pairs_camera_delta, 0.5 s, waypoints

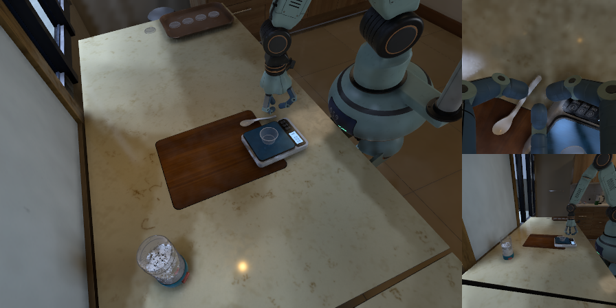R 150 -155 878, 14 59 79, 36 72 -60, 21, tips 0 -21 132, 15 9 132, -15 9 132. Camera 659, -8 -60 -79

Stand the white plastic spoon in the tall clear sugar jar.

position x=+1 y=+20 z=+21 grip=+2 thumb thumb_x=+0 thumb_y=+2 thumb_z=+1 index index_x=+2 index_y=+1 index_z=+1 middle middle_x=-2 middle_y=+1 middle_z=+1
